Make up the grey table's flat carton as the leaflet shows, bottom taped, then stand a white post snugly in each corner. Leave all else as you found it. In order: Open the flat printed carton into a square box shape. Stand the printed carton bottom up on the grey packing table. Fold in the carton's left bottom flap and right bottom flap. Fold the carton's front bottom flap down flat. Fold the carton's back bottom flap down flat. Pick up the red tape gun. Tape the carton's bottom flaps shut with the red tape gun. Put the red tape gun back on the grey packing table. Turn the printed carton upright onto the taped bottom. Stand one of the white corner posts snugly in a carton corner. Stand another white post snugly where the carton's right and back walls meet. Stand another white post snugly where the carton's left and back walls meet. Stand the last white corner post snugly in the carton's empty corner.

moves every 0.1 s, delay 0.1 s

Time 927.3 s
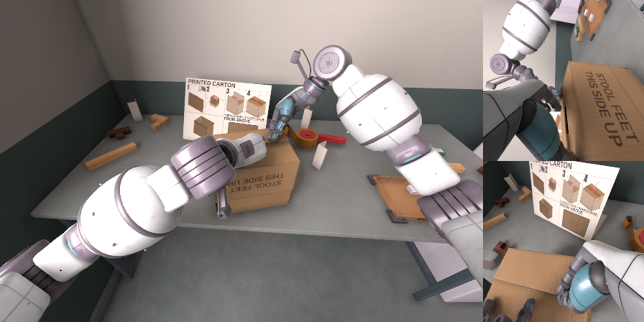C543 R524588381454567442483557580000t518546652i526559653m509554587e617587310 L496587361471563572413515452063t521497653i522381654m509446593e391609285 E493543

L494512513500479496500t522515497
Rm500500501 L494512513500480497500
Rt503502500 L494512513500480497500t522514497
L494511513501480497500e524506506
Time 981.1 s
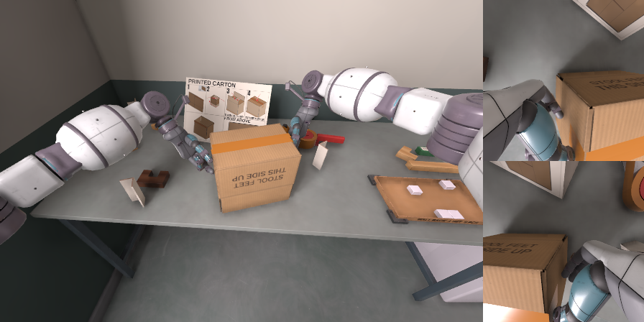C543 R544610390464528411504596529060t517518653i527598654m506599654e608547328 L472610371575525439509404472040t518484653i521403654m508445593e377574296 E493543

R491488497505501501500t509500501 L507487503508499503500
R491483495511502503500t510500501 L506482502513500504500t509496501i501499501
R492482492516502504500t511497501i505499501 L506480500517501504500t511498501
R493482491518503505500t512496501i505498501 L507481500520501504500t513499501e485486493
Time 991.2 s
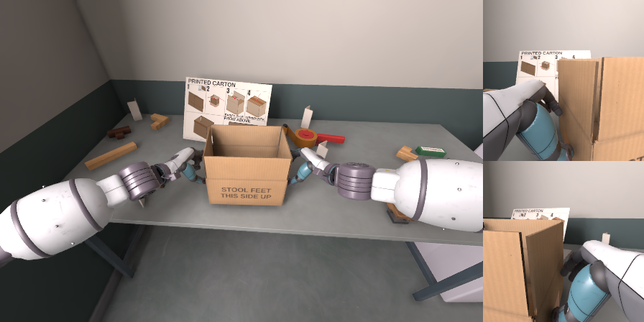C543 R541627377445579526510476596065t520515653i530601655m506600654e659555276 L466626379557578527502531405039t517479653i520394654m508446590e353586260 E493543

R491504501501501502500t520508499 L510506496t505497500i502514500m500500496
Lt505496500i502516500m500500496
Lt505495500m500500496
R493501501t520507500i500501500m500502500 L509503497t505496500
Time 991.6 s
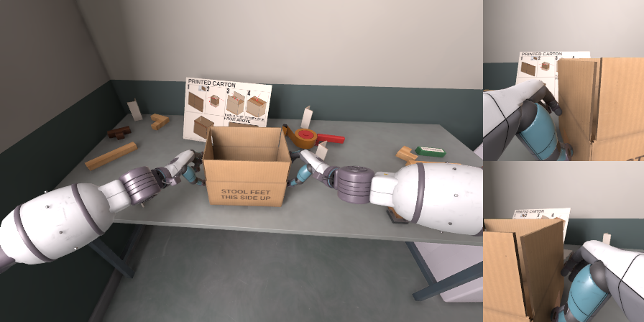C543 R541628377444579526509475596065t521515653i530601654m506600654e659556276 L466628379558577528502533406038t516478653i520393654m508446585e353588259 E493543

R501500501t520505500i500502500m500503500 L502501496499502499500t505499500i502514500m500500501
R509498501500503502500t520504500i500503500 L493498494498501498500t505506501i502507500m500500506
R514490500i500502500 L488491494498500498500t504511501i501499500m500500508
R514480499t510502500 L486481496498499499500t502510501i501496500m500500507
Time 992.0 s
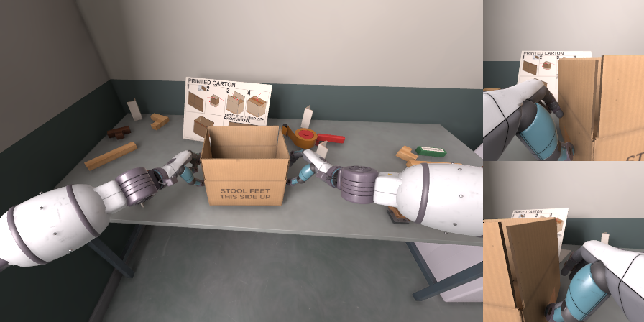C543 R544627377443578526511475596065t536517653i530603654m506603654e660555274 L464627377559576527503531405036t520480653i521401655m508446587e352587257 E493543

R513466500t491497501 L487467499i500496500
R509456500t485495500 L491455500t500502500e487468502
R508449500t483495500 L492449500
R509448499 L490448500
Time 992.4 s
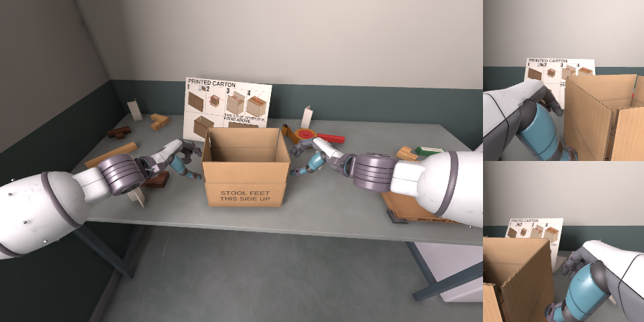C543 R549610377443577528512475596069t526514653i530603654m506603654e664547267 L459609377559576527504530405046t521487654i521397655m508446592e346575256 E493543

R514451497 L485451498
R521454495 L478454497
R529460493 L469460495e483466482
R536464491 L463465493e482465476
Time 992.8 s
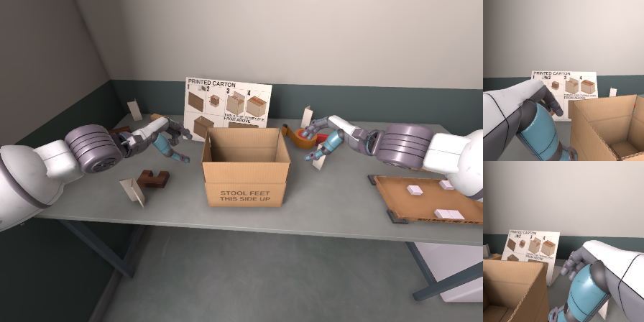C543 R555592376443578528512475596070t522513653i530603654m506603654e667542260 L452592376559576527504530405046t521487653i521397655m508446592e342566254 E493543

R541468490 L458468491
R541471490 L458472491
R527482493 L472482495
R510494498500500500500 L490494499
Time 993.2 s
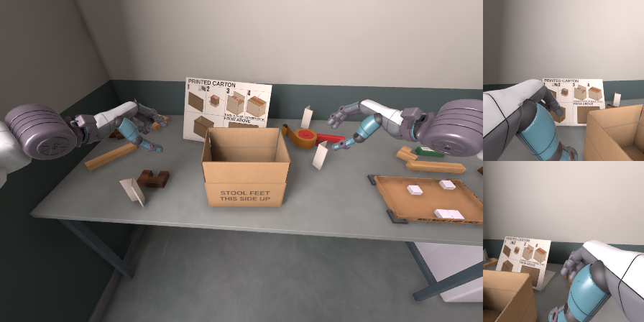C543 R571579372443577528513475596070t522513653i530603654m506603654e671537244 L435579373559576527504530405046t521487653i521397655m508446592e335553243 E493543

hold
R499502503
hold
hold
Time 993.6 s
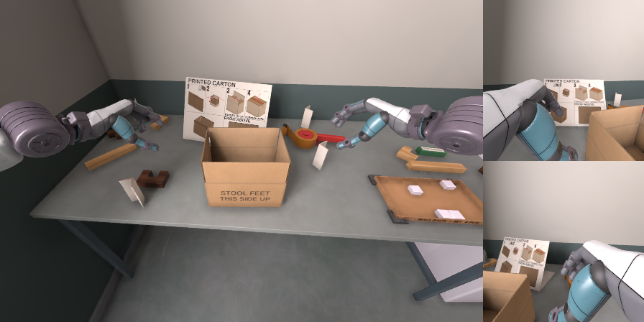C543 R572579372443577528513475596070t522513653i530603654m506603654e672536241 L435579372559576526504530405046t521487653i521397655m508446592e334551241 E493543

R500499498 L500498498
R500499498 L500498498
R501499499
hold
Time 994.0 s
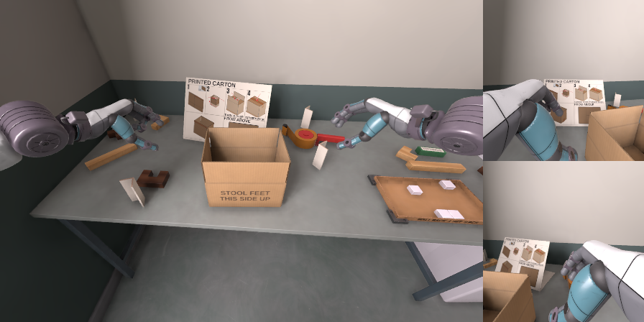C543 R572578371443577528513475596070t522513653i530603654m506603654e672536241 L435579372559576527504530405046t521487653i521397655m508446592e334551241 E493543

R500500500
hold
R495501500500499499500t499502500i500497500m500498500 L498500499500499500500
R478503499499492497500t499506500i500494500m500494500 L487499496499495502500
R459506498497486495500t500509500i500491500m500491500 L476499492499492504500
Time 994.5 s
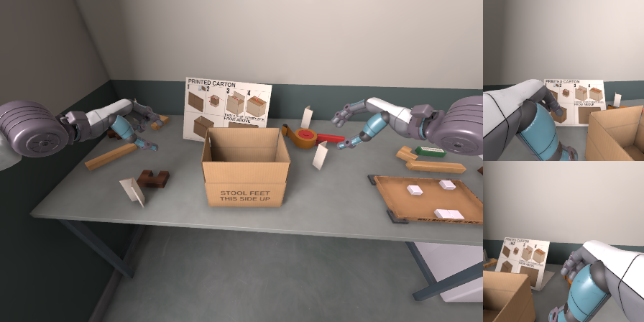C543 R572578371443578528512475596069t522513653i530603654m506603654e672536241 L435578372559576527504530405046t521487653i521397655m508446592e334551241 E493543

R450507497497483494500t500511500i500490500m500490500 L470498491499490505500
R448507497497482493500t500510500i500489500m500490500e489501544 L469499491499490505500
R449506497497482493500t500508500i500495500m500495500 L469497491499490505500
R447504497497482493500t500503500i500496500m500495500 L470498490498489505500e496489482
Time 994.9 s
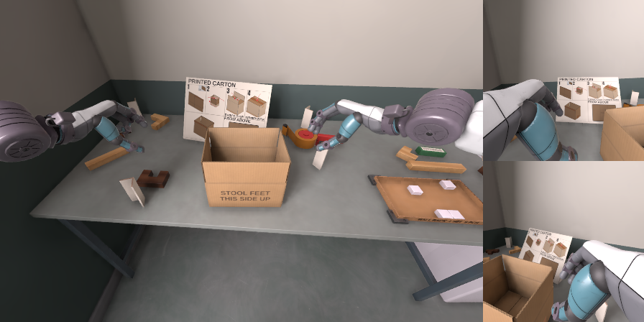C543 R554581369445583512489478597046t521525654i530591654m506591655e669538256 L423578369550580533515529406046t521487653i521397655m508446592e332548232 E493543

R447505496498482493500t500499500i500501500m500499500 L470498490498489505500
R450505497498483493500t500503499i500497500m500498500 L470498491498490505500
R449504497498483493500t500502500i500499500 L471499491498490505500
R449501497499483493500t500504500i500498500 L471498491498490505500
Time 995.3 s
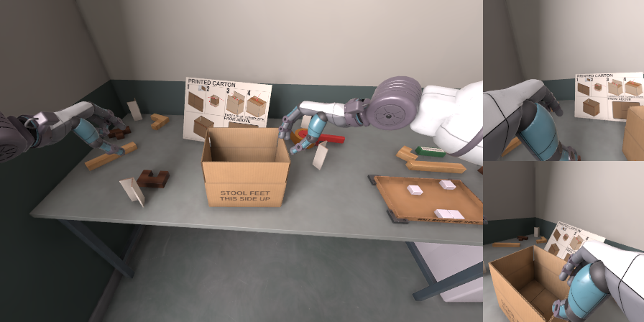C543 R530584367455589494460485590038t521529653i530587654m506587654e657537282 L408577364538584538529528408046t521487653i521397655m508446592e330544223 E493543

R448501496499482493500t500508499i500496499m500497499e469496548 L470499491497490505500
R449500496500482493500t499500500i500499500m499500500e464494548 L470498492497490505500
R448500496500483493500t500498500i500501500m500501500e461494547 L471497492498490505500
R448500496501483494500e458495545 L471498491497490505500
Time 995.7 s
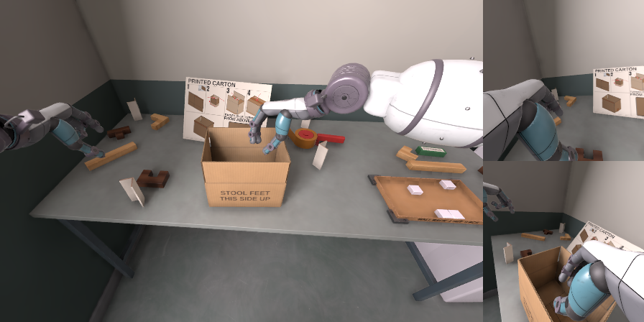C543 R511584365465592484439490579031t521534653i530584654m506585654e647536297 L397576361528588539539527412046t521487653i521397655m508446592e329542219 E493543

R449499496501483494500e457495542 L470498491497489505500
R449498495501483493500t500499500e455494540 L470498492497489504500
R448499495502483493500e450494539 L470498492497490504500
R448501495502483493500e449495536 L470499492496490504500
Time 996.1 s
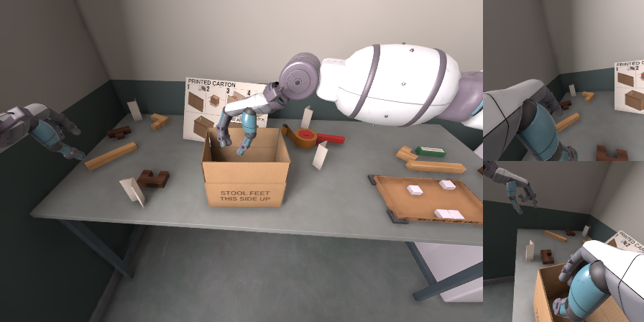C543 R490584363479595478421496561036t521530653i530586654m506587654e628534315 L384576358516590540550527418046t521487653i521397655m508446592e329540214 E493543

R448499495503483494500e446495533 L470497492496490504500
R448501494503483494500e445496530 L471499492496490504500
R449501494504483494500e442496527 L471498492496490504500
R450505494504483494500e443498523 L471499492496490504500
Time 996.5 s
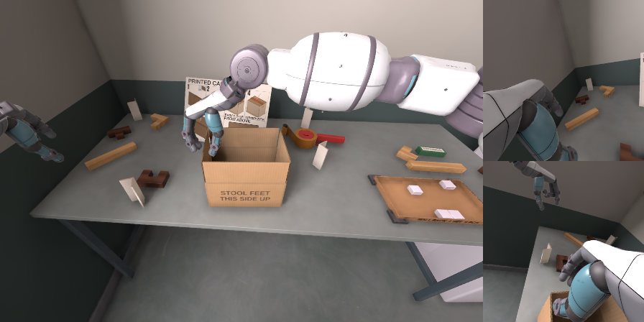C543 R469584361494597478408503539036t521530653i530586654m506587654e606532329 L371575354506593536560526424046t521487653i521397655m508446592e329539212 E493543

R450508495504483495500e442499520 L470497492496490504500
R450513495504484495500e441502517 L471499492496490503500
R451516494505484495500e443504513 L471499493496490503500
R451518494505484496500e442506510 L472498493496490503500
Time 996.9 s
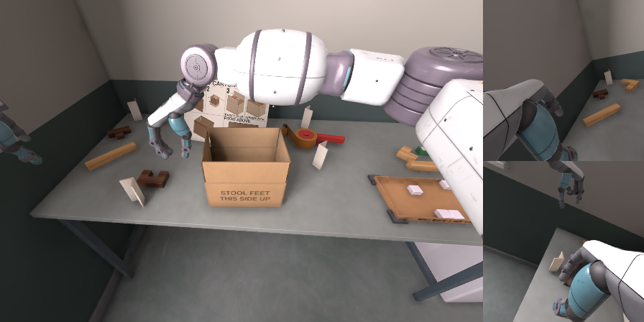C543 R449588358507598484402509516036t521530653i530586654m506587654e581531338 L358574350497595531569525432046t521487653i521397655m508446592e329538210 E493543

R452524494505484496500e442509507 L473498493495490503500
R453527493506484496500e442511504 L473498493495490503500
R453528494506484497500e443512501 L472498494496491503500
R454529494506484497500e442513498 L472499493496491503500
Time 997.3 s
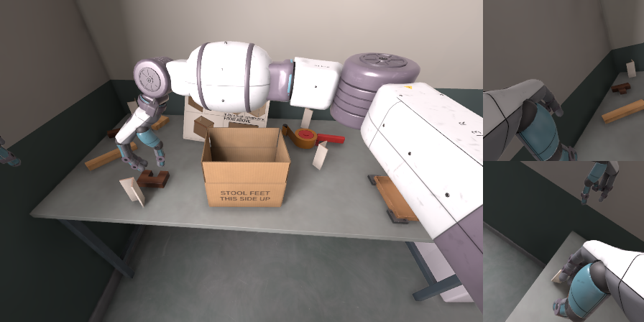C543 R429597356516598493401516493036t521530653i530586654m506587654e556535341 L346574347489597524578523441046t521487653i521397655m508446592e329538211 E493543

R454530493506484496500e441513494 L472498493496490502500
R458526494505486497500e446511492 L475497494496491502500
R474516496503492498500e468507494 L484499496
R492506499502497500500
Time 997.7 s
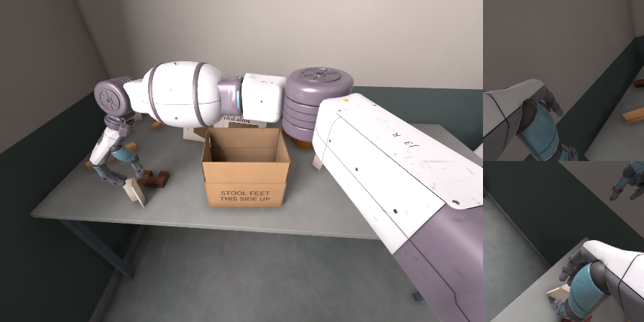C543 R410609354521598505406522472036t521530653i530586654m506587654e532540339 L335573344484597517584522451046t521487653i521397655m508446592e329538212 E493543

hold
hold
hold
hold
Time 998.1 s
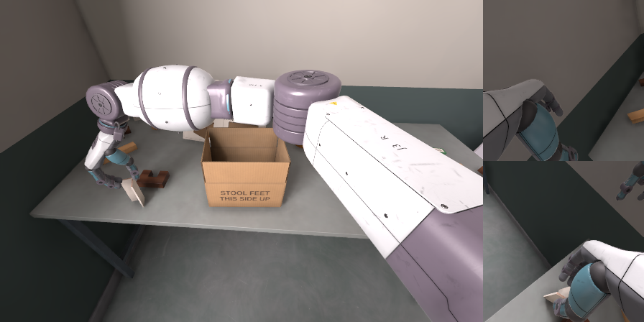C543 R408610354521597507407522470036t521530653i530586654m506587654e529541339 L333573343483597516585523452046t521487653i521397655m508446592e328538212 E493543

R498501500 L498502501
R499501501 L498502502
R500501501
hold
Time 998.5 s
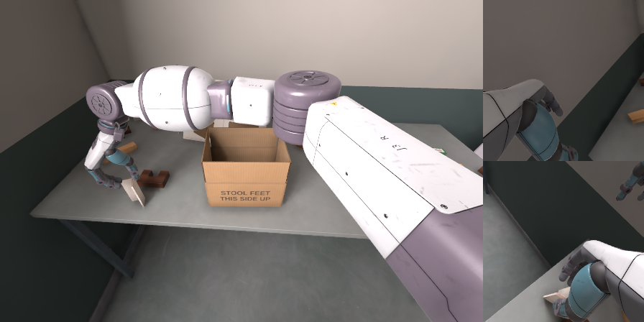C543 R408611354521597507407522470036t521530653i530586654m506587654e529541338 L333573344483597516585523452046t521487653i521397655m508446592e329538212 E493543

L501501500
hold
R499502501
R497509502
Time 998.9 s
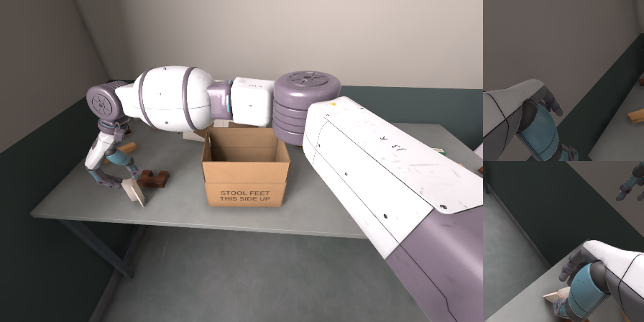C543 R408611354521597507407522470036t521530653i530586654m506587654e529541338 L333574344483597516585523452046t521487653i521397655m508446592e329538212 E493543

R496518503
R497524502
R498525501e498522497
R498524500e496525497
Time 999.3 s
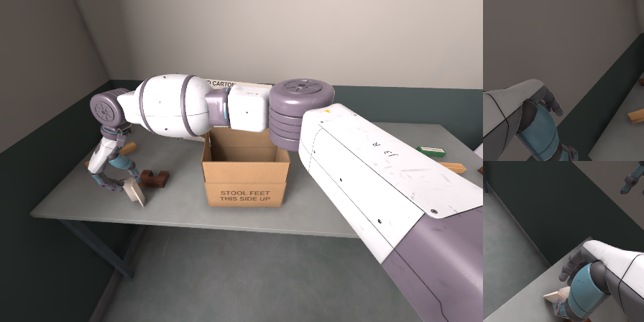C543 R407617355521597507407522470036t521530653i530586654m506587654e527545338 L333574344483597516585523452046t521487653i521397655m508446592e329538212 E493543

R497520501e494520497
R495515502
R493510502
hold
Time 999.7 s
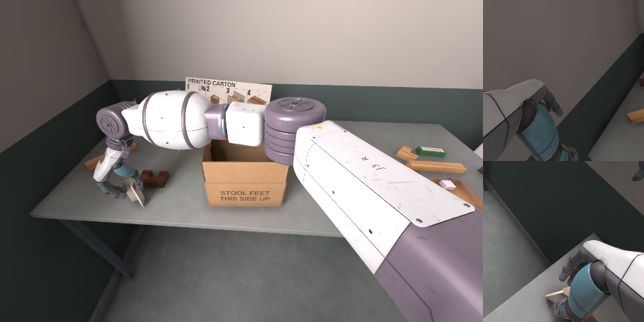C543 R405626355521597506407522470036t521530653i530586654m506587654e525554336 L333574344483597516585523452046t521487653i521397655m508446592e329538212 E493543

hold
hold
hold
hold
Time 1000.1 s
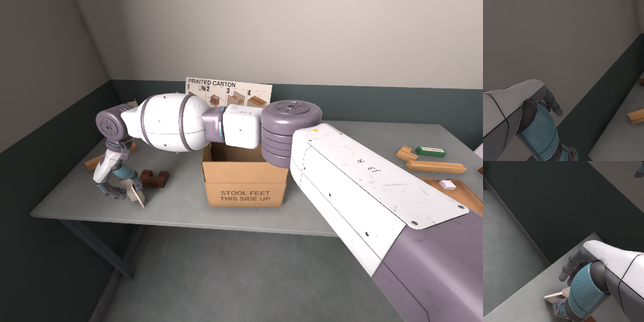C543 R404627356521597507407522470036t521530653i530586654m506587654e524554336 L333574344483597516585523452046t521487653i521397655m508446592e329538212 E493543

hold
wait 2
Rt501504500i500496500m500496501
Ri501492498m500492497
Ri501492498m500492497
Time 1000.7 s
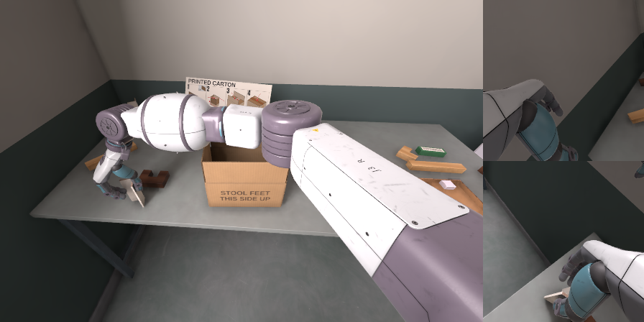C543 R404627356521597507407522470035t521531653i530586654m506586655e524554336 L333574344483597516585523452046t521487653i521397655m508446592e329538212 E493543

R500500501t500501500i501492498m500492497
Ri500492498m500493497
Ri500492497m500493496
Ri499493497m500493496
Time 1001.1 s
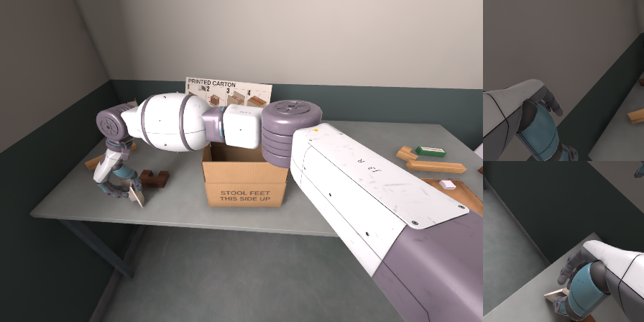C543 R404627356521597507407522470021t522533653i531575652m506575651e524554336 L333574344483597516585523452046t521487653i521397655m508446592e329538212 E493543

Ri499493497m500493496
Ri499493497m501493496
Ri500493497m501493496
Ri500493496m500494496
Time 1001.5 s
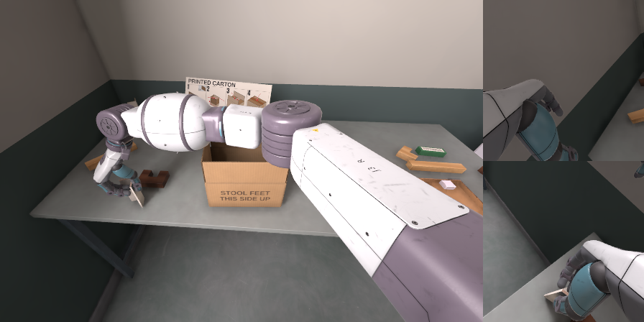C543 R404627356521597507407522470012t522534653i530565648m506566645e524554336 L333574344483597516585523452046t521487653i521397655m508446592e329538212 E493543

Ri500493496m500494495
Ri499493496m500494495
Ri499493496m501495497
Ri500494496m501495498
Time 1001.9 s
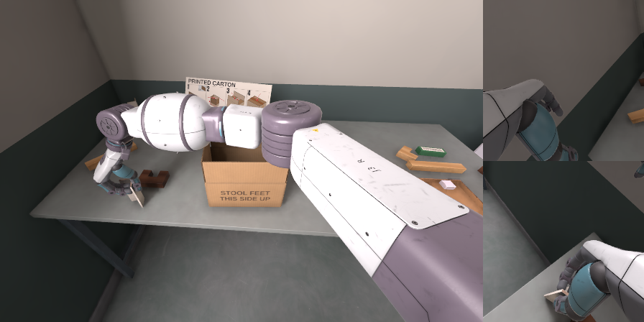C543 R404627356521597507407522470004t522533653i530556643m507558639e524554336 L333574344483597516585523452046t521487653i521397655m508446592e329538212 E493543

R500499500t500501501i500494496m500495498
R500497500t501503501i499494496m500496498
R500490500t501505501i499494496m500495497
R500480500t501504500i499494495m500495496
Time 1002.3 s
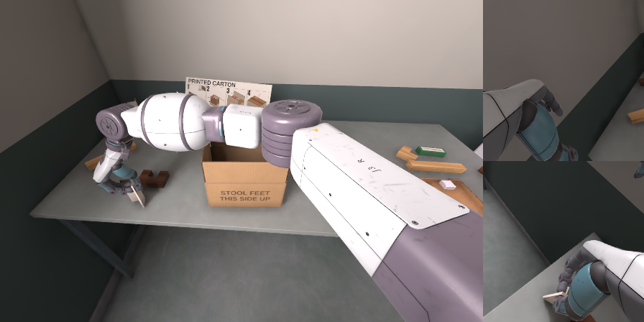C543 R404627356521597507407522470000t521531654i530551640m507552637e524554336 L333574344483597516585523452046t521487653i521397655m508446592e329538212 E493543

R500464500t501503500m500495496
R501451499t501503499i500494495m500496496e502472504
R500445499e502467503
R500444500e500468502
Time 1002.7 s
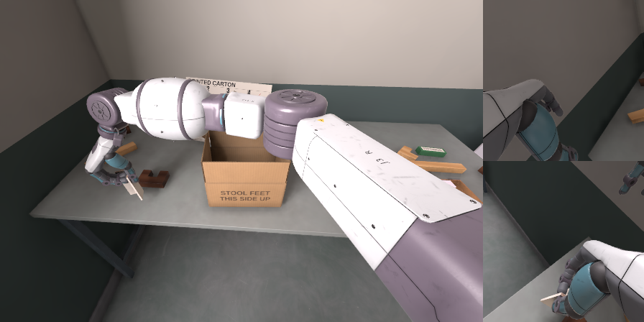C543 R404613356521598507407522470000t522529655i529548637m507549635e525547337 L333574344483597516585523452046t521487653i521397655m508446592e329538212 E493543

R500445499e499471501 L500500500
R500445500e499471500
R500445500e497471499
R501446501e498471498
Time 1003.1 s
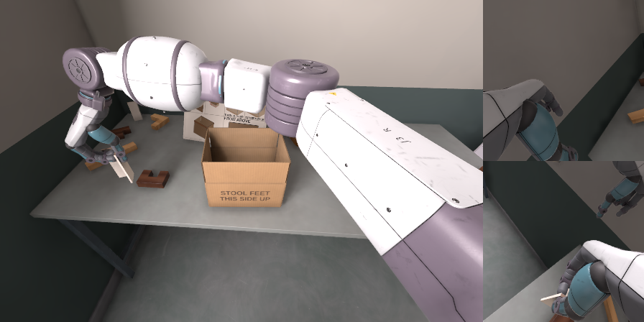C543 R404590356521598507407522470000t522528655i529547636m507549634e525535338 L333574344483597516585523452046t521487653i521397655m508446592e329538212 E493543

R506451501e502470499
R513458503500501499500e510470499
R523469506500502499500e519479502
R532478509500503500500e531486504
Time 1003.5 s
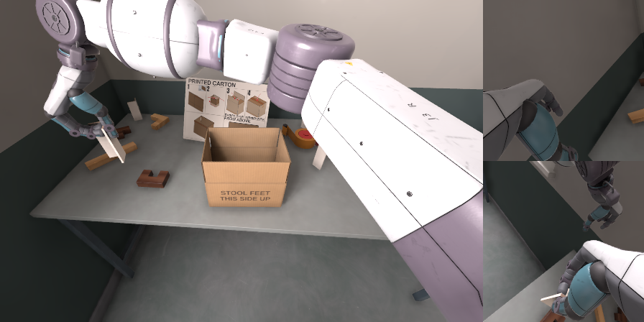C543 R407570357521597507407523471000t522528655i529547636m507549634e527522337 L333574344483597516585522452046t521487653i521397655m508446592e329538212 E493543

R544491512499504500500e541497507
R550494514499504500500e547499506
R554500514499504500500e552501504
R553500514500504500500
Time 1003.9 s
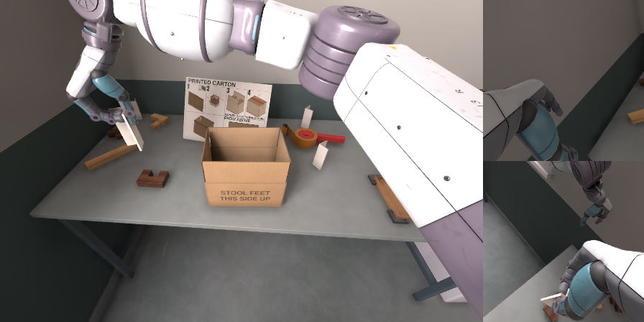C543 R424563361522597506406522476000t522528655i529547636m507549634e543519339 L333574344483597516585522452046t521487653i521397655m508446592e329538212 E493543

R553500513500504499500
R553501513499504499500e547503498
R553500514499504500500e547502496
R554501515499504500500e547504494
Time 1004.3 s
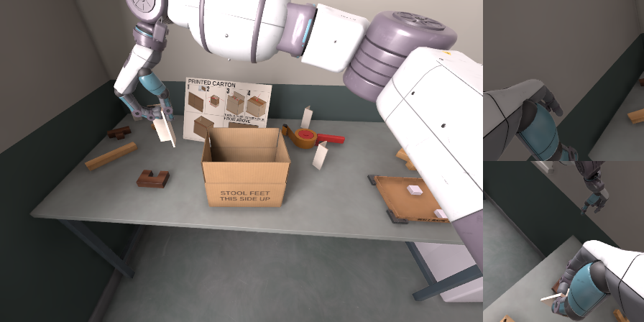C543 R446563366522597505404522481000t522528655i529547636m507549634e564520340 L333574344483597516585523452046t521487653i521397655m508446592e329538212 E493543

R554500514500504499500e545503492
R554500514500504499500e544502490
R553500514500504499500e542503489
R553500514499504500500e540503488
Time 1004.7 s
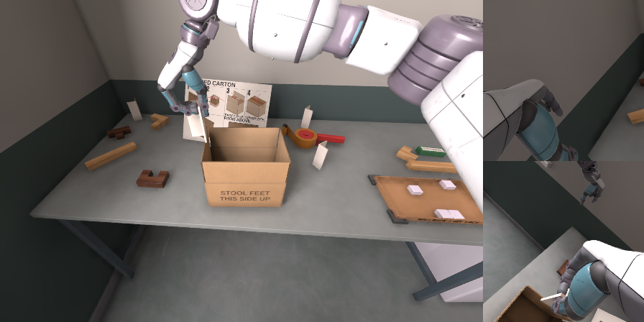C543 R468564372522597504403522487000t522528655i529547636m507549634e584521336 L333574344483597516585523452046t521487653i521397655m508446592e329538212 E493543

R553501513499504500500e541505486
R554500514500504499500e538502485
R554501514500504499500e535503485
R553499514500504500500e534503484
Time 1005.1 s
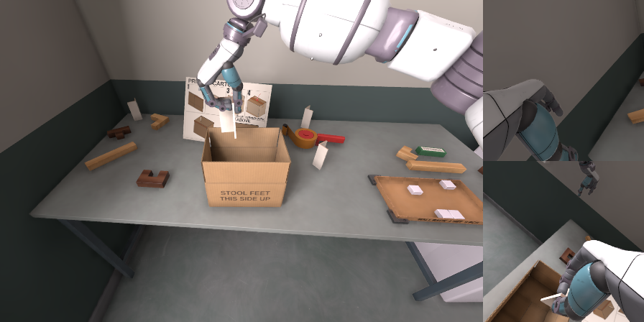C543 R491564378522598502403522492000t522528655i529547636m507549634e601523331 L333574344483597516585522452046t521487653i521397655m508446592e329538212 E493543

R553502514499504500500e532505484
R549501513500504499500e530503483
R531500508500502499500
R511499503
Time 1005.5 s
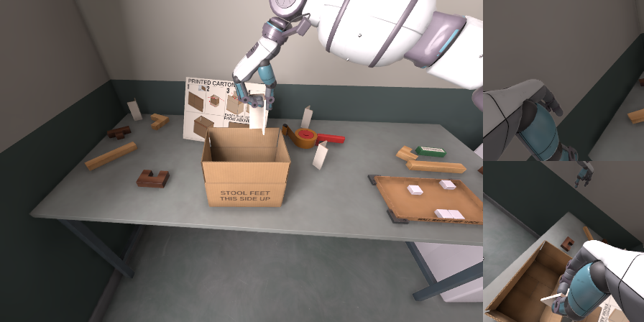C543 R513564384522598500402522498000t522528655i529547636m507549634e615525323 L333574344483597516585523452046t521487653i521397655m508446592e329538212 E493543

hold
hold
R499500500
hold
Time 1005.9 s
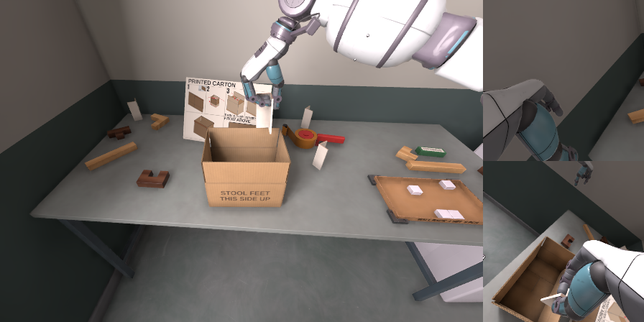C543 R516564385522597500403522498000t522528655i529547636m507549634e617525323 L333574344483597516585523452046t521487653i521397655m508446592e329538212 E493543

R502500499
hold
R500500500
hold
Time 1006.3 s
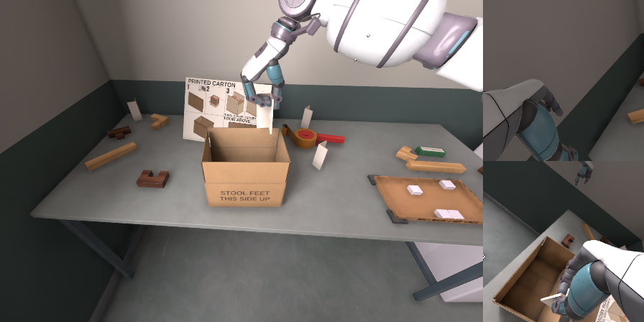C543 R516564384523597500403523498000t522528655i529547636m507549634e617525323 L333574344483597516585523452046t521487653i521397655m508446592e329538212 E493543

hold
hold
R501521501
R501543503501500501500
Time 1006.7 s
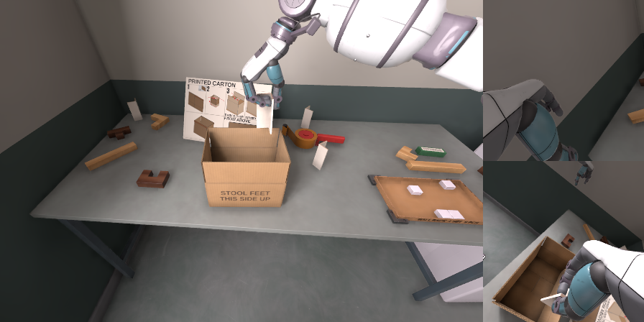C543 R516564385523597500403523498000t522528655i529547636m507549634e617525323 L333574344483597516585523452046t521487653i521397655m508446592e329538212 E493543

R502556504e507525497
R502554505501500502500e506521497
R502552504e505522497
R503553503501500501500e503524498
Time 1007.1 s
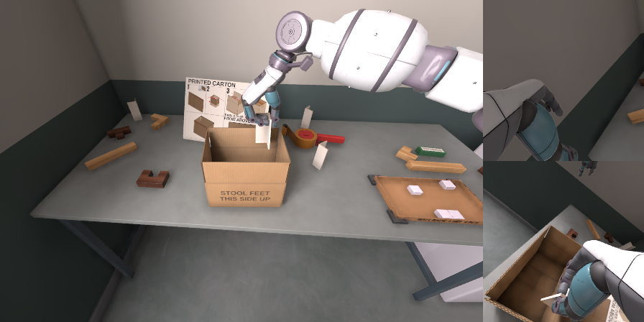C543 R516584386521598501402521498000t522528655i529547636m507549634e619534322 L333574344483597516585523452046t521487653i521397655m508446592e329538212 E493543

R504552504501500501500e503523497
R505552505e501523498
R505549505e501521498
R505545504e500519498
